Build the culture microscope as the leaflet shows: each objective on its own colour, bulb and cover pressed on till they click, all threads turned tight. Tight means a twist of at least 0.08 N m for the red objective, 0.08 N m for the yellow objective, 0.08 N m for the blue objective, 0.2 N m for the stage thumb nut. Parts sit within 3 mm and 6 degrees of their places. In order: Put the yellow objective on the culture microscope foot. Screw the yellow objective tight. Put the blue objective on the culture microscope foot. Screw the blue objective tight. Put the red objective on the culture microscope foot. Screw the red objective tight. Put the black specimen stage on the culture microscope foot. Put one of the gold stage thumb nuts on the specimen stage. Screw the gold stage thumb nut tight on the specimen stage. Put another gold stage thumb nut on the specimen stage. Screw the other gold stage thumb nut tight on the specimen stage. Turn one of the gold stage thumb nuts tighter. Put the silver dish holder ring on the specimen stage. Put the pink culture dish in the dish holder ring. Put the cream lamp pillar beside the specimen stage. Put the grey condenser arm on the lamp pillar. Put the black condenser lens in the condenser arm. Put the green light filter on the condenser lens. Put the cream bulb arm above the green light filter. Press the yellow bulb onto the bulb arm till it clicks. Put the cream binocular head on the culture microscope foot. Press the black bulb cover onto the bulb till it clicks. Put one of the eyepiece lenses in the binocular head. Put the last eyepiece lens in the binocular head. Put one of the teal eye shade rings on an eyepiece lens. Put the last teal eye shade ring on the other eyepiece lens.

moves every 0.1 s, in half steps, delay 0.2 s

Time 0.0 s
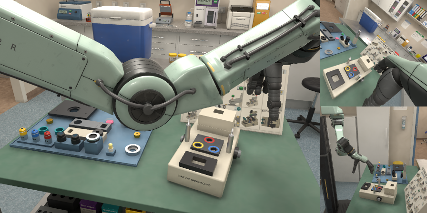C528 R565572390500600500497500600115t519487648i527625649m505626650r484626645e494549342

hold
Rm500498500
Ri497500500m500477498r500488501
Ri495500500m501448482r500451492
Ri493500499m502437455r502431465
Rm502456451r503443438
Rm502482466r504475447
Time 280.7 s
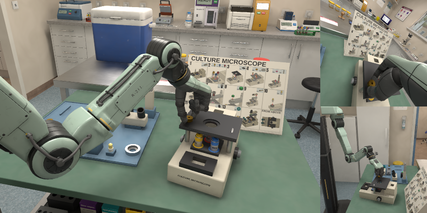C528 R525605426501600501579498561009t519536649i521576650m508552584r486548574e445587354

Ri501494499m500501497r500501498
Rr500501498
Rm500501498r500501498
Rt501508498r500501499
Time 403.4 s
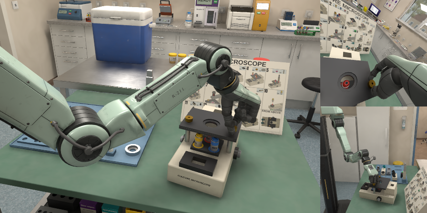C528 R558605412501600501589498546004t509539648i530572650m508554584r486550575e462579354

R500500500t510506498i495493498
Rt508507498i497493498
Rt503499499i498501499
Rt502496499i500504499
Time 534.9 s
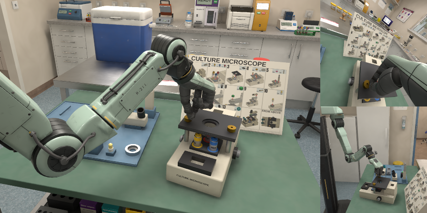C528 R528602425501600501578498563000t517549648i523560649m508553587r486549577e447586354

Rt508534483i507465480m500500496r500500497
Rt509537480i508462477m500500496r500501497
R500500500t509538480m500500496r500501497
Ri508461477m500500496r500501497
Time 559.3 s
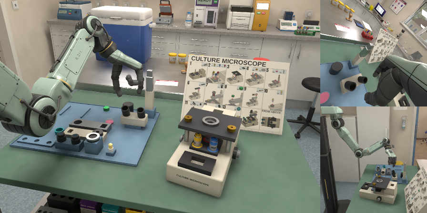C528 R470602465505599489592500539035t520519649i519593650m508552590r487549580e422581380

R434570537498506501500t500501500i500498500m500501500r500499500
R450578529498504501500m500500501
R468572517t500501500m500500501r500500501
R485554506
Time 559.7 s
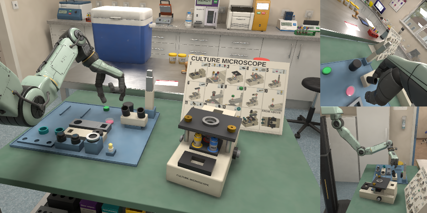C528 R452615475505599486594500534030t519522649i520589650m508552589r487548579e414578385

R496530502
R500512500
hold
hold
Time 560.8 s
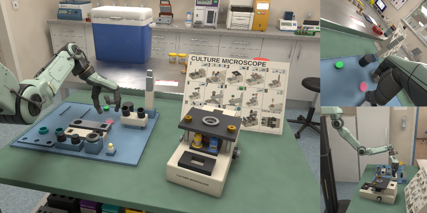C528 R448628477505599486594500534029t520522649i520589650m508552590r487548580e412578386

R502528499499500498500
R500526500
R498526501t500502500i500498500
R500522500t500505500i500495500
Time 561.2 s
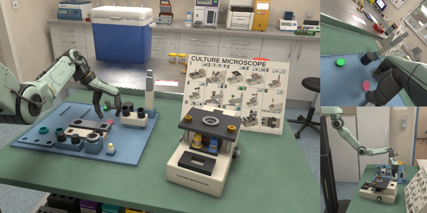C528 R448634477505599485594500533029t520522649i520589650m508552590r487548580e412578386

R500516500i500495500
R500510500t500504500i500495500
Rt500504500i501495500
Rt500504500i501495500
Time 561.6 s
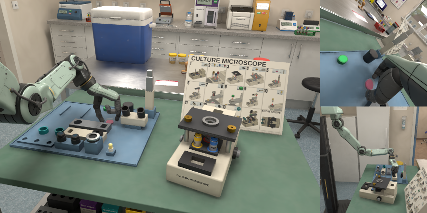C528 R448639477506599485594500533024t520526649i520586650m508552590r487548580e412578386

Rt499504500i500495500
Rt500501499i500498499
Rt500505499i500494499m500500497r500500497
Rt501506499m500499496r500500496
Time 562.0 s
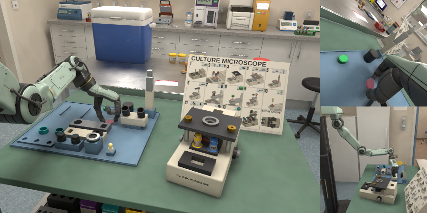C528 R448639477506599485594500533019t520529649i521582650m508552590r487548580e412578386

Rt501507499i501494499
Rt501508499i501493499m500500496r500500496
Rm500500496
R500496500m500500496r500500497
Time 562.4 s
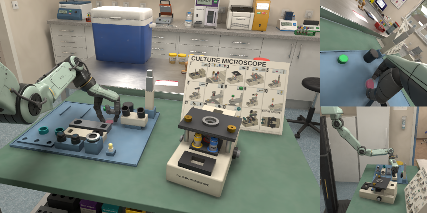C528 R448639477506599485594500533017t520530649i520581650m508552586r487548577e412578386

R500480500i501493498m500500496r500501497
R502462499
R505436497t500507499m500501497r500501497
R511416492
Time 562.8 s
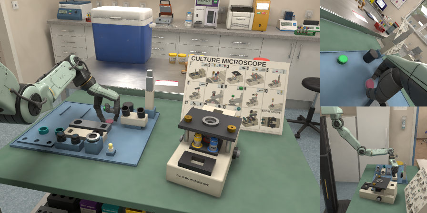C528 R448638477506599485594500533017t520530649i520581651m508552581r487549572e412578386

R525406487500498500500
R537406480498496501500
R554416469498496501500m500501499r500501499
R568428462500494500500
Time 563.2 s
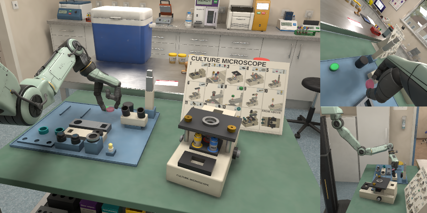C528 R451621476506599486594499534018t520530649i520580650m508553578r486550570e414578385

R579444456499492498500
R587458454499492498500
R591474450497492499500
R593482449498492501500
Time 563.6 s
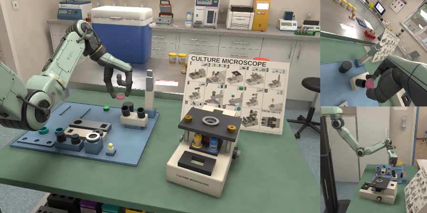C528 R465604468506599486592499538018t520530649i520580650m508554578r486551569e420580382

R594484450500492500500
R595486448501492497500
R594486446499492498500
R593486449499492498500
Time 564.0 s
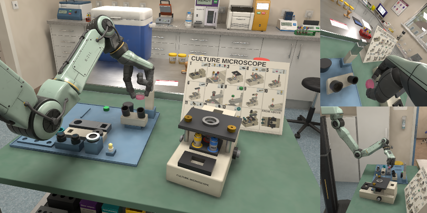C528 R485600457507599486590500544018t520530649i520580650m508554577r486551569e429582376

R594486450501492497500
R593488449502492499500
R593486449500492500500
R593484449499492498500
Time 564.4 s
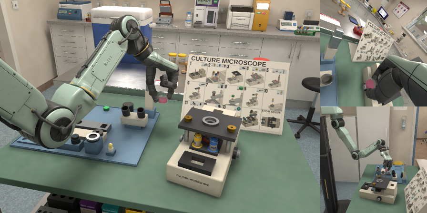C528 R506597445509599487587499550018t520530649i520580650m508554577r486551569e438583371

R593488449501492497500
R593494449502492499500
R584506453500492500500
R572522460499494498500
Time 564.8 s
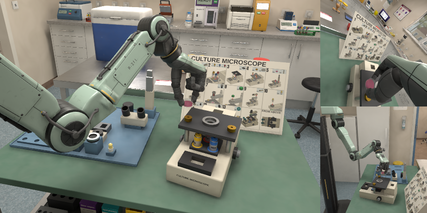C528 R527594434510599487583499555018t519530649i520580650m508554577r486551569e448581366

R545530474501496497500
R519530488502498499500
R503520496
hold
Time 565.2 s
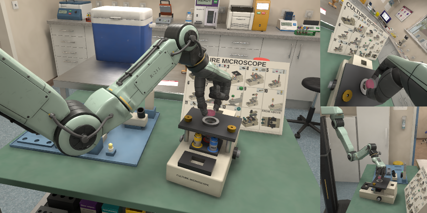C528 R542598426510599488580499559018t519530649i520580650m508554577r486551569e455579362

hold
hold
hold
hold
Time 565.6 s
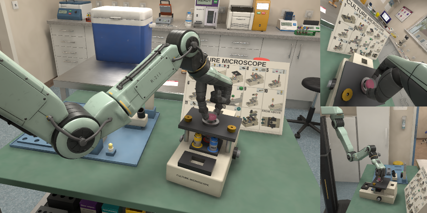C528 R543600425511599488580498559018t519530649i520580650m508554577r486551569e455580361

hold
R500502500
R501504502
R501508502
R501508502
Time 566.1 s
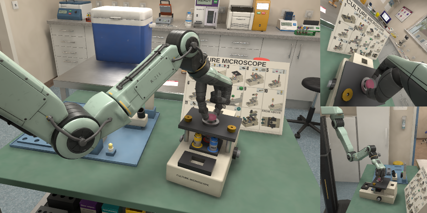C528 R543600425511599488580498559018t519530649i520580650m508554577r486551569e455580361

R500508500498500501500
R498508501
R498508501
R500508500
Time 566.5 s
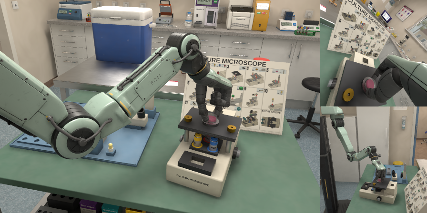C528 R543602425510599487580499559018t519530649i520580650m508554577r486551569e455580361

R500506500
hold
hold
Rt501505499i500495499
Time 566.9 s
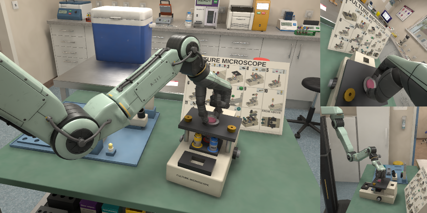C528 R543604426510599487580499559018t519530649i520581650m508554577r486551569e454580361

Rt500502500i500498500
Rt500499500i500501500
hold
Rt500499500i500501500
Rt500499500i500501500
Rt500496500i500503500
Rt500493500i499507500m500499504r500499503
